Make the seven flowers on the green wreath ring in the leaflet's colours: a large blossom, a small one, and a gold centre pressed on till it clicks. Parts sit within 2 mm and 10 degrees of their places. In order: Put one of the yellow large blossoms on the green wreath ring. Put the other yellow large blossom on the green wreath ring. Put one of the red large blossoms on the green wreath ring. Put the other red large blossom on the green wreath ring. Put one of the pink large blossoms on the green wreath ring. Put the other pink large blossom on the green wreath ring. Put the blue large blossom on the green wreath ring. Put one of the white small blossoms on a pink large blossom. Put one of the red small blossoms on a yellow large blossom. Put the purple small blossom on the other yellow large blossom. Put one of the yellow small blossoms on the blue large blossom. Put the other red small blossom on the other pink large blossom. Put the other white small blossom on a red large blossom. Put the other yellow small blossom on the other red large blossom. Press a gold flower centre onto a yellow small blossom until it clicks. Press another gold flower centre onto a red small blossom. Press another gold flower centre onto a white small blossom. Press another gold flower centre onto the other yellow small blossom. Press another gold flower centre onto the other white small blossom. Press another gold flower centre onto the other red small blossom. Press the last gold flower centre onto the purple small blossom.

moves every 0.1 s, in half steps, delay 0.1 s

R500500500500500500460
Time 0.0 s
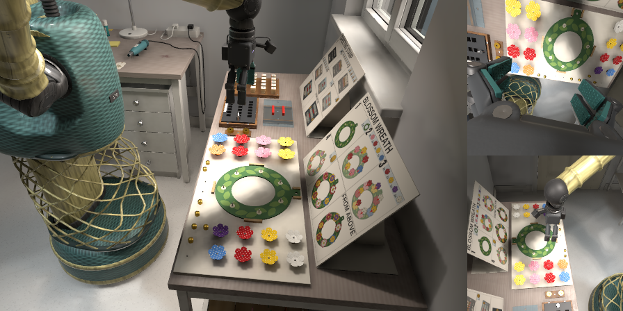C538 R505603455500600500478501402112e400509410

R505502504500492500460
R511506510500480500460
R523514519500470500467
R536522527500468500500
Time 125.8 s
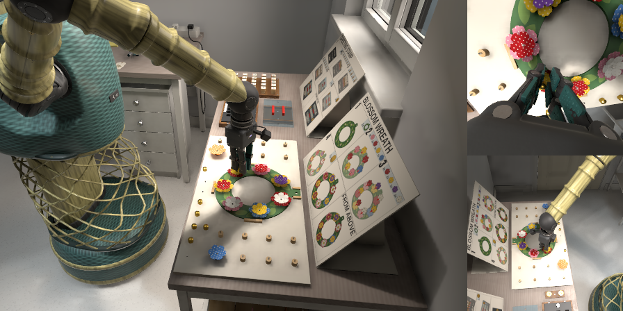C538 R506660446500600501442501418013e422528404

hold
hold
hold
hold
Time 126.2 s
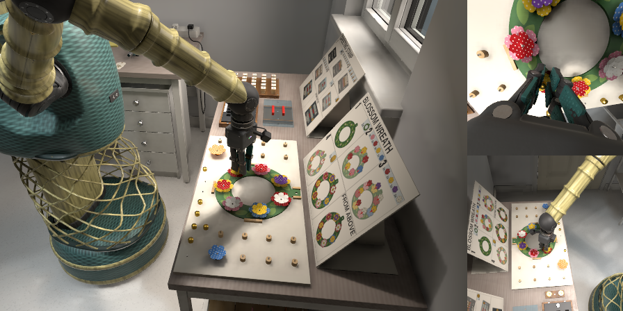C538 R506661446500600501442501419013e422528404

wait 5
R500502500
R500504500
R501506502
R499508503
R498508501
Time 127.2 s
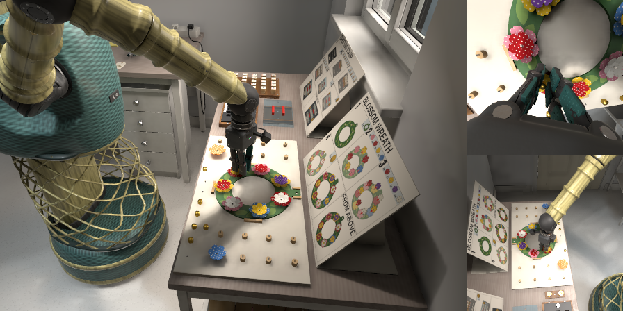C538 R506661446500600501442501419013e423529404

R500508500
R500508500
R500510500
R500510500
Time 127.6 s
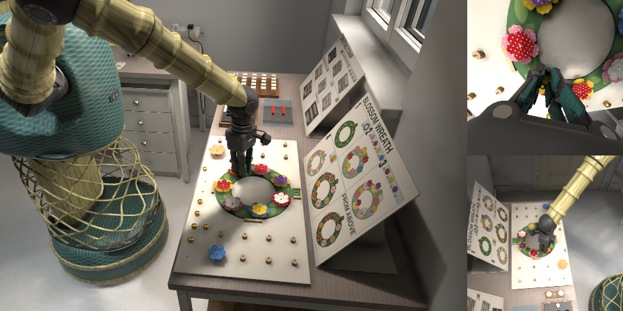C538 R506663446500600501442501419013e424529404

R500512500
hold
R500508500
R500506500
R500502500
R500500500
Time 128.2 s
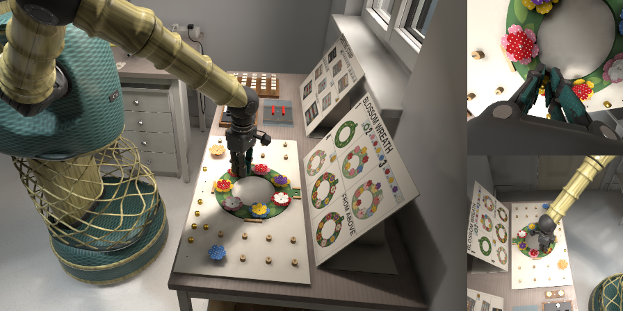C538 R506663446500600501442501419013e424529404

R500498500e498502497
hold
hold
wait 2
R500500500500500500510
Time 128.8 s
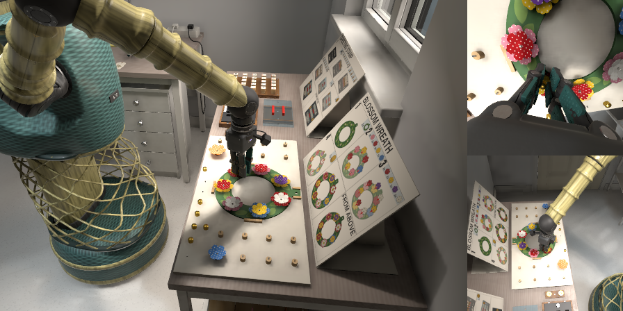C538 R506663446500600501442501419013e424530404

R498500501500500500506
hold
R500502500
hold
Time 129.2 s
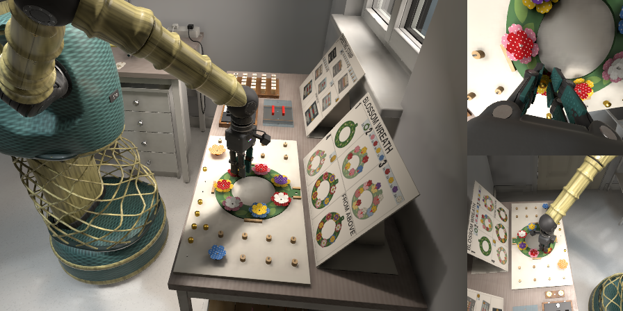C538 R506663446500600501442501419018e423529404

R500494500
R500484500
R491472489
R477466474
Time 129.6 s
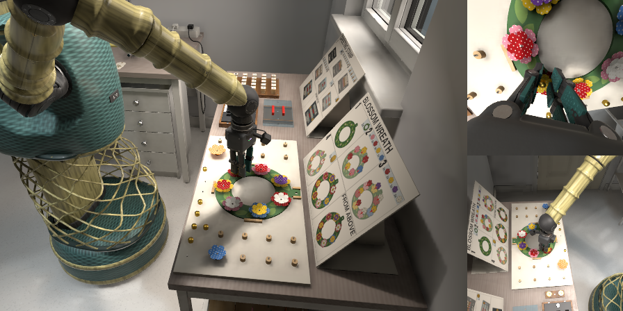C538 R506662446500600501442501419019e423529404

R459474452e445488461
R445484433e433492447
R436494422e425496443
R433498421e424498446
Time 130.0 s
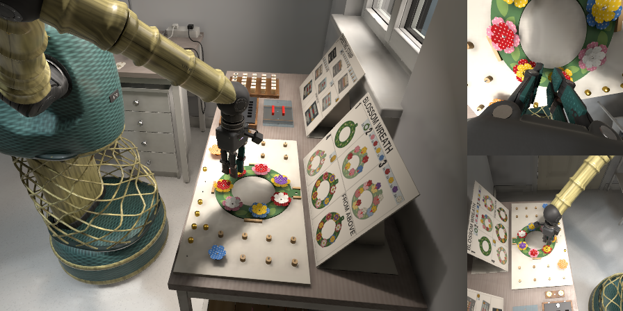C538 R497656434501600501442501419019e407526393

R436502427498500501500e430502451
R446504435e439504458
R456508447e452506468
R466512460e468506478
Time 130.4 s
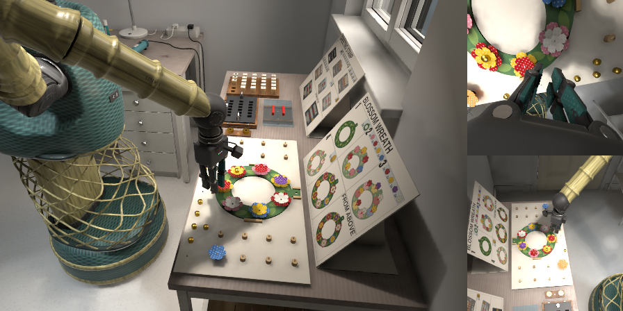C538 R485657421501600501442501419019e396526385

R478514476e485506488
R491514489e500504496
R499510498
R500506500
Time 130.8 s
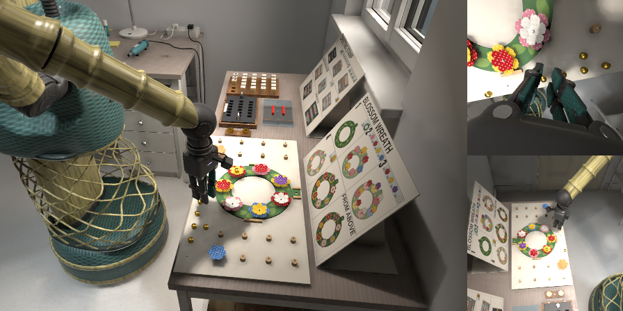C538 R480660415501600501442501419019e391528381

hold
hold
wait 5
R500508500
R499516503
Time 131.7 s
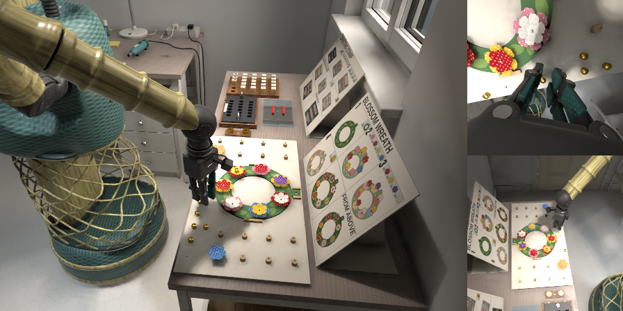C538 R480661415501600500442501419019e392528382

R499522503
R500522500
R500518500
R501512502
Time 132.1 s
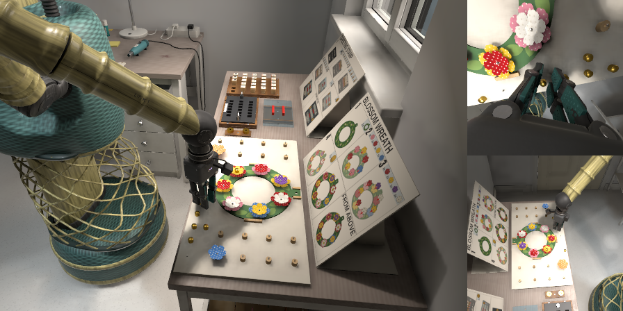C538 R480665415500600500442501419019e394529382

hold
R498500501
hold
R500500500
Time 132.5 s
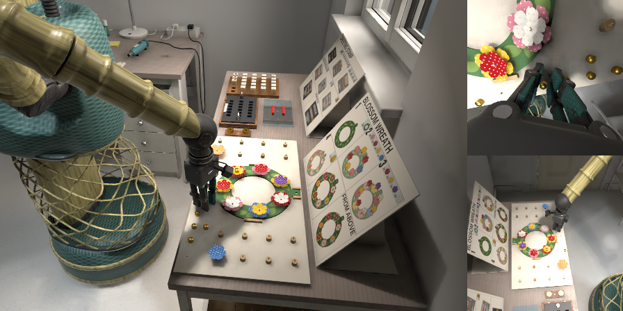C538 R480666415500600500442501419019e395529382

hold
hold
R498498501500500500490
Re497504495
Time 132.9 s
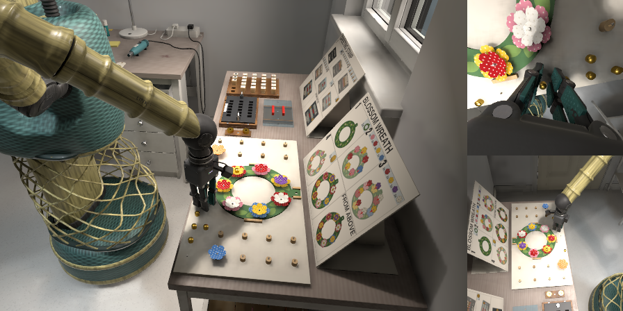C538 R480667415500600500442501419019e396529382

hold
hold
R501496502
R501488502500500500496
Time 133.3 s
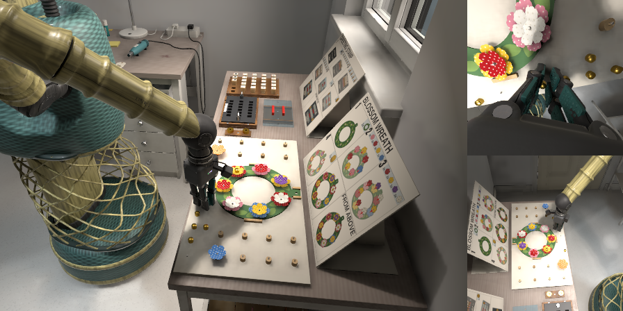C538 R480666415500600501442501419013e395530382

R504472502
R508458509
R522458521e501488513
R543470539e531494523
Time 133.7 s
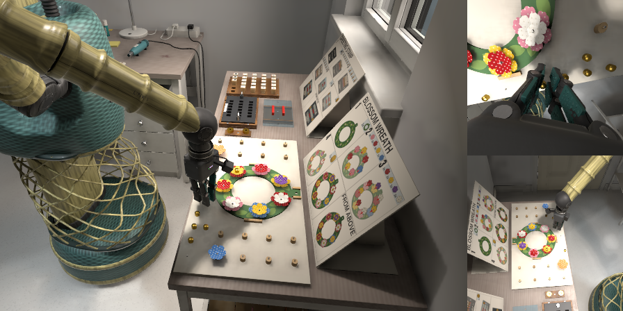C538 R481660416501600501442501419013e393527383

R553488548e552498531
R552498546e555500532
R541504540e546504526
R533510531e538506519
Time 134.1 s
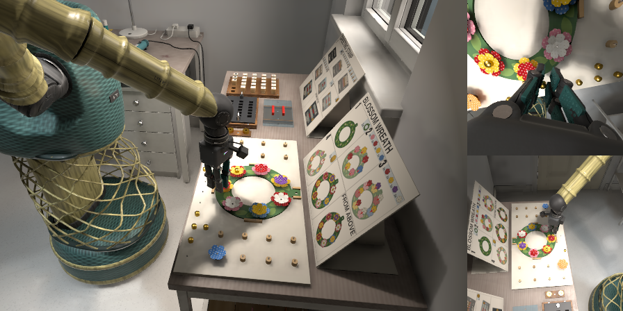C538 R491657425500600500442500419013e404527390

R524512523e529508513
R516512514
R507508507
R502506503
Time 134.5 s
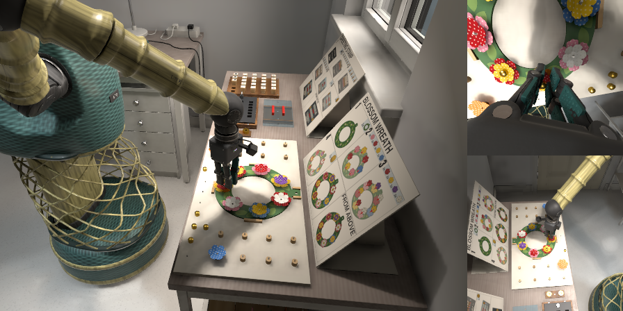C538 R496660429500600500442500419013e409528392

hold
R500502500
hold
hold
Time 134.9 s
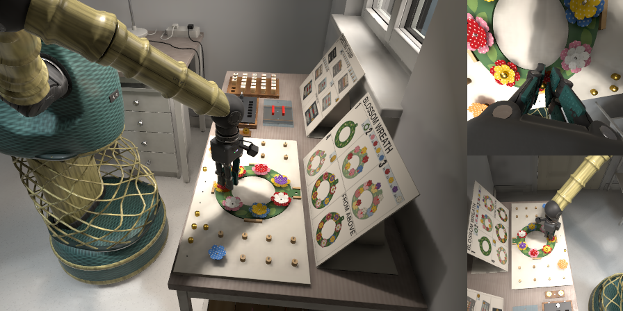C538 R496661430500600501442501419013e410528392

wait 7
R498502501
R498504501
R500508500
R500508500
R501508502
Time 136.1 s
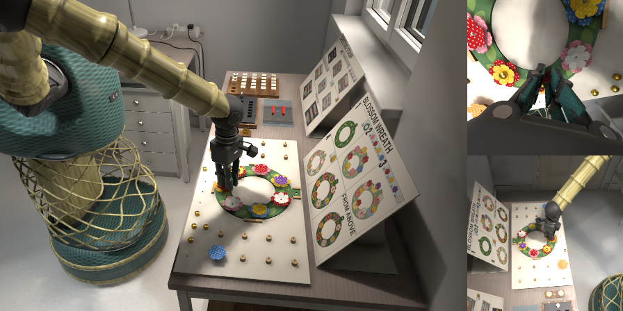C538 R496662430500600500442501419013e410529392

R501508502
R500508500
R500508500
R500512500
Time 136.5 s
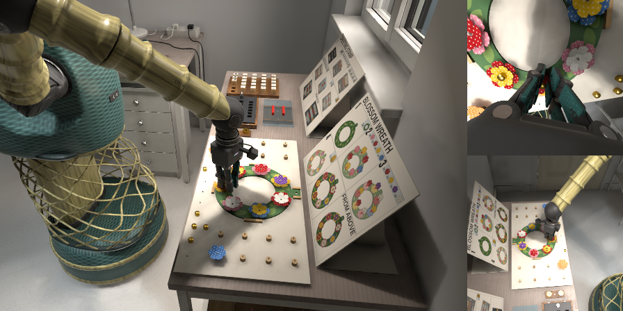C538 R496663430500600501442501419013e411529393

R500514500
hold
R500510500
R500508500
R500504500
R500502500
R500500500
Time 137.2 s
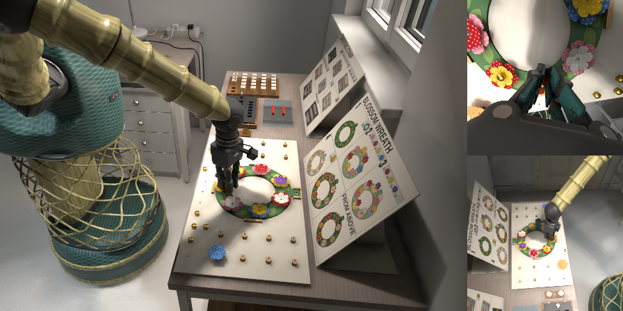C538 R496663430500600501442501419013e411529393

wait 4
R500502500
hold
hold
R500502500500500500510
R500502500500500500506
hold
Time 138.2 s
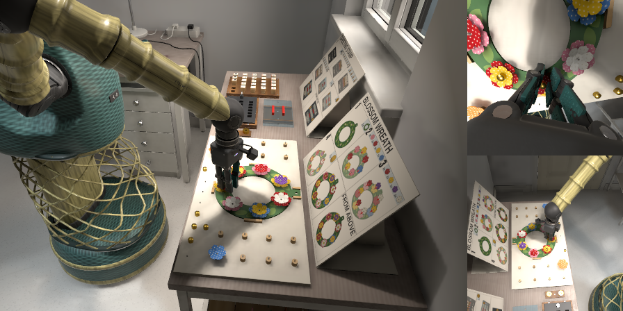C538 R496663430500600501442501419019e411529393

hold
R500496500
R500486500e491498496
R494476490499494498500e478496488
